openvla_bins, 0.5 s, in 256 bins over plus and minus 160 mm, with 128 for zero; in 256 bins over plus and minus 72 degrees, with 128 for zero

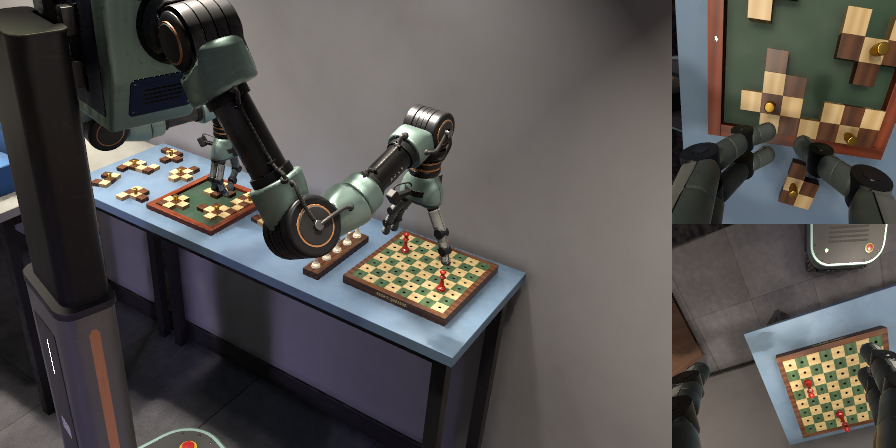R 156 33 1335, -3 87 49, -64 -40 66, 126, tips 0 -75 146, 12 74 147, -12 74 147. L -290 -96 1836, -5 88 47, 50 -39 78, 15, tips 0 17 145, 12 -15 146, -12 -15 147. Base. Camera 919, 3 -87 -49

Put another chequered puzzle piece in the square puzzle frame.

128 128 128 128 128 128 255 128 128 128 128 128 128 128 128 128 199 156 114 130 131 128 30 128 128 128 128 128 128 128 128 128 128 128 128
